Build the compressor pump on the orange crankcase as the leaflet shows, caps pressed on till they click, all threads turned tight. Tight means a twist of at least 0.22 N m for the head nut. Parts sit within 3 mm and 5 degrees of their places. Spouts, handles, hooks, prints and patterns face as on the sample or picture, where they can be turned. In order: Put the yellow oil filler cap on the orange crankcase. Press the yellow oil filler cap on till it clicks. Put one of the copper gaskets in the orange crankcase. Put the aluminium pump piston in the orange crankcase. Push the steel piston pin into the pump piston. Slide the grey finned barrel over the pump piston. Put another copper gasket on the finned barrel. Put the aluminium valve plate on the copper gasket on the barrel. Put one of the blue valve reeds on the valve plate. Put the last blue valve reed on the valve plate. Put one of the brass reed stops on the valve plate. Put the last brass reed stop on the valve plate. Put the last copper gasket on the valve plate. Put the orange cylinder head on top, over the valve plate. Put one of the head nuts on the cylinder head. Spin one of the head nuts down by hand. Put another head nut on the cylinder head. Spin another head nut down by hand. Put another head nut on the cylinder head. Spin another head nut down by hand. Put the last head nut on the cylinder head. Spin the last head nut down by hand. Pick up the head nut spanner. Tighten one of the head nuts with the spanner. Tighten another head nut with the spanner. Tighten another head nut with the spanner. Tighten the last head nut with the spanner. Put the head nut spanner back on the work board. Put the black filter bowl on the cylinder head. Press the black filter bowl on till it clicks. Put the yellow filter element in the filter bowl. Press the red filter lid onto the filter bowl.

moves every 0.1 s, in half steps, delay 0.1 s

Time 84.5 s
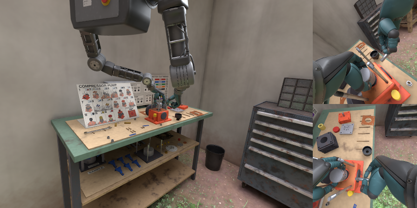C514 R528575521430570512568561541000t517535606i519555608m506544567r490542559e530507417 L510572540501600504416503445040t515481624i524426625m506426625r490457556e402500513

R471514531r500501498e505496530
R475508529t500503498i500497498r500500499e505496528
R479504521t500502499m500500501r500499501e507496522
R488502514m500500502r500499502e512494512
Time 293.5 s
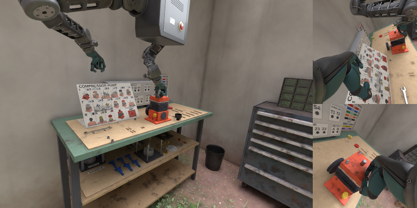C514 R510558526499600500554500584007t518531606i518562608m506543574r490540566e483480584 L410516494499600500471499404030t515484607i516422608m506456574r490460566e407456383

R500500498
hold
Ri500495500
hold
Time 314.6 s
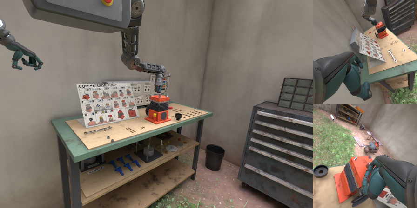C514 R511557553501600500478501403003t517534606i518558608m506545562r490543556e458491512 L339516448499600500446500416030t515484607i516422608m506456574r490460566e306456342

R502500504500594502500e520418575
R502502502498550502500e519450541
R502502500498516502500
hold
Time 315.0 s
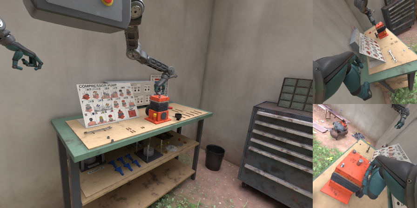C514 R510557554500600499425500434003t517534606i518558607m506545562r490543556e460476527 L339517448499600500446500416030t515484607i516422608m506456574r490460566e306456342

hold
Rt501504498i501495498
Rt500501499i500498499
Rt500499500i500501500
Rt500497500i500503500
R502500500i500502500
hold
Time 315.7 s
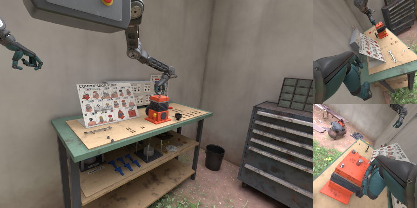C514 R511557554500600499424499435004t517533606i518559607m506545562r490543556e461475527 L339516448499600500446500416030t515484607i516422608m506456574r490460566e306456342

R500500500500492500500t500501500i500501500m500499502r500499502e498496504
R500500500500456500500t500501500m500499506r500499505e484502498
R498500500500414500500i499501500r500499505
R496500500500392500500m500500506r500499505
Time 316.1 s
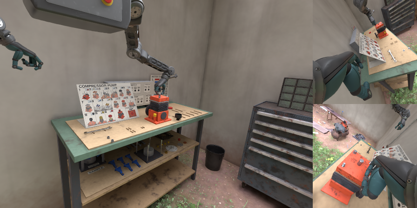C514 R511557554500600499432500427006t517532606i518561607m506544565r490542558e460475527 L339517448499600500446500416030t515484607i516422608m506456574r490460566e306456342

R498502498500388500500
R502500498500388500500r500499503e429538446
R500500498500386500500m500500502
R500500500500386500500m500500502r500500502
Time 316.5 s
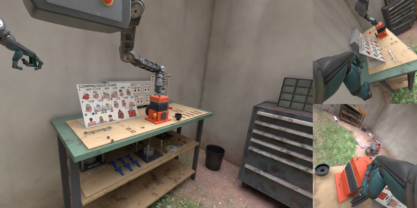C514 R511558554500600500503500400006t517532606i518562607m506544570r490541563e448483519 L339516448499600500446499416030t515484607i516422608m506456574r490460566e306456342

R500502498500386500500m500500502
R502500498500388500500m500500502r500500502
R502500498500388498500e451538401
R502500500500390498500e473544391
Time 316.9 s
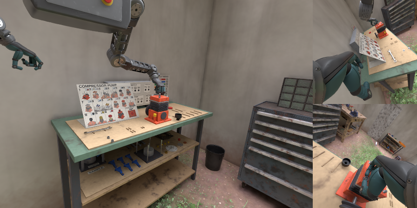C514 R511558553499600499580500440006t517532606i518562607m507543573r490540566e432494496 L339516448499600500446499416030t515484607i516422608m506456574r490460566e306456342

R502500500500392498500e517562368
R504500500500396500500e568572352
R502502498502402500500m500500501e606566353
R500502500502406502500e634548361
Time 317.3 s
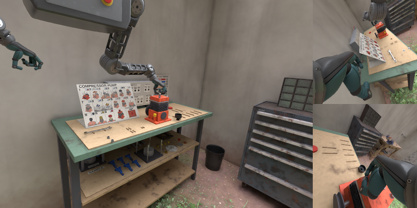C514 R512558553501600499600499502006t517532606i518562607m507543573r490540566e437503476 L339516448499600500446499416030t515484607i516422608m506456574r490460566e306456342

R502502500502408502500e661528374
R504500502500408502500e689504389
R502502500500410502500e708476407
R500502498500410504500e696454431
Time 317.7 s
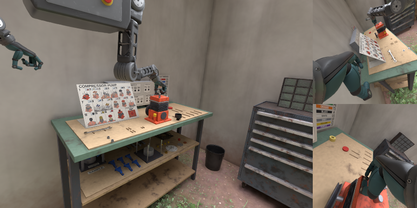C514 R512558554501600499578499562006t517532606i518562607m507543574r490540566e467510451 L339516448499600500446499416030t515484607i516422608m506456574r490460566e306456342

R502502498500406504500
R502500502500402504500
R504500502500402504500e656414506
R506498502500404502500e641408530
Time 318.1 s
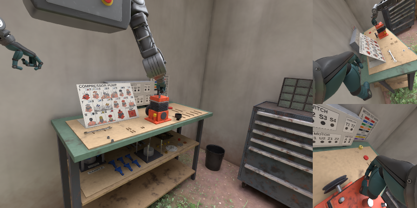C514 R512558554501600499524501597006t517532606i518562608m507543574r490540566e503499440 L339516448499600500446500416030t515484607i516422608m506456574r490460566e306456342

R504498502500408502500
R504498504500410502500e594420562
R504498504500410502500
R502498506500406504500
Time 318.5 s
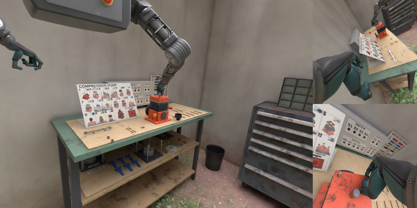C514 R512558554501600499459502591006t517532606i518562607m507543574r490540566e528481448 L339517448499600500446500416030t515484607i516422608m506456574r490460566e306456342

R502498506500398502500i500500501
R500496506502406502500
R498496502502444500500
hold
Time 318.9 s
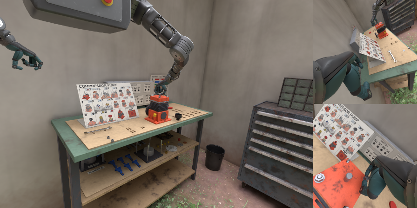C514 R512558555500600499411501546006t517532606i518562608m507543574r490540566e532477464 L339516448499600500446500416030t515484607i516422608m506456574r490460566e306456342

hold
R502500502500500500500
hold
hold
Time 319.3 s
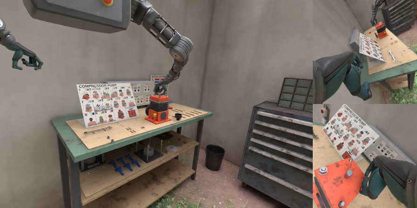C514 R512558554501600500408501538006t517532606i518562608m507543574r490540566e532476466 L339516448499600500446500416030t515484607i516422608m506456574r490460566e306456342

Rt500502500i500499499
Rt500503499i500496498m500500499r500500499
Rt500503501i500497500m499500500r500499500
Rt500501499i500498499r500500499
Rt501504498i501496498m500500497r500500497
Rt501505497i501495497
Rm500500497r500500497
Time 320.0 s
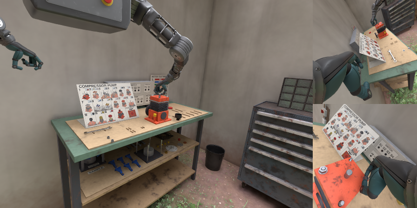C514 R512558555501600500408501539004t518533606i518560608m506543572r490540564e532476466 L339516448499600500446500416030t515484607i516422608m506456574r490460566e306456342

Rt500506497i501494497m500500497r500500497
R500500500500516500500m500500497
R500500500500556498500m500500497r500500497
R500498502500592500500m500500497r500501497e480524417
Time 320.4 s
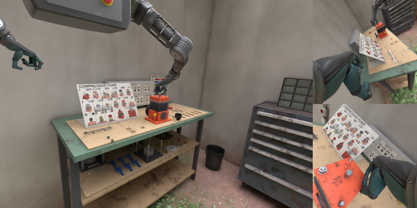C514 R512558555501600500409501542003t518533606i518560608m506543569r490540561e532476465 L339516448499600500446500416030t515484607i516422608m506456574r490460566e306456342

R502498502500604500500e448554405
R502498502500602500500m500500497r500501498e430566414
R502498502502596500500
R502498500502592500500
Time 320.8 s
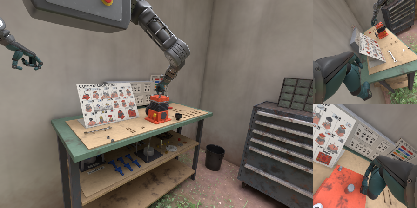C514 R513558554501600499454502589004t517533606i518560608m506543566r490541558e524485449 L339517448499600500446499416030t515484607i516422608m506456574r490460566e306456342

R500498500500592500500m500501498r500501499
R500498500500598500500
R500498500500604498500e348574504
R498500500498608498500e381552523
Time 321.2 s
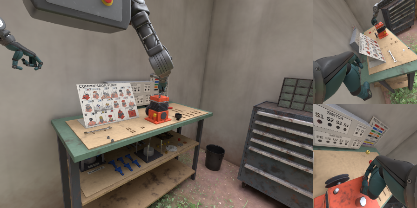C514 R513558554500600499518501598004t517533606i518560607m506544563r490542556e503499441 L339517448499600500446499416030t515484607i516422608m506456574r490460566e306456342

R496500500498608500500e433530538
R498500500500612498500e443526557
R498500500500616498500
R498500502498618498500e403524600
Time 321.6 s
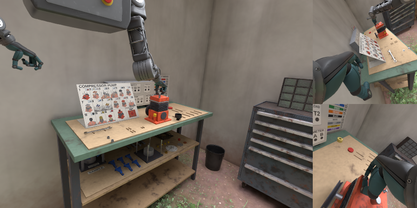C514 R513558553500600500581500559004t516533606i518560607m506544563r490542556e484507447 L339517448499600500446499416030t515484607i516422608m506456574r490460566e306456342

R498500502498620500500
R498500502498620500500t503507497i501495498m500501500r500501499
R498500502498620500500
R498500504498618500500e461472627
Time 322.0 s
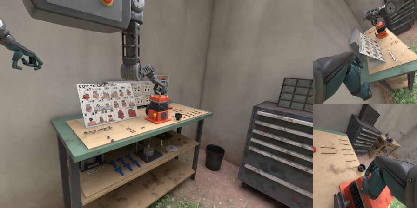C514 R512558553501600500595500469004t517533606i518560607m506545563r490543556e462509475 L339516448499600500446500416030t515484607i516422608m506456574r490460566e306456342

R500500504498620500500
R500500504498620500500
R502498504500620502500e491444620
R504498504500620502500e485426624
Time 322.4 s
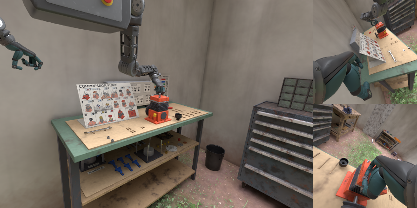C514 R511558553501600500550499413004t517533606i518560607m506545563r490543555e459503493 L339516448499600500446500416030t515484607i516422608m506456574r490460566e306456342

R504498504500620502500e489410626
R500500504500620502500e501402616
R500500502500618500500e519400601
R500500502500598500500e524412577
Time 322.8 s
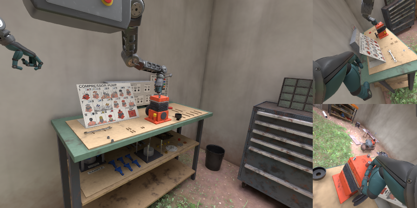C514 R511558554501600500469500405004t518534606i518561608m506545563r490543555e457487517 L339516448499600500446500416030t515484607i516422608m506456574r490460566e306456342

R500500502500570502500e525432553
R500500502500540502500
Rt500505497
hold
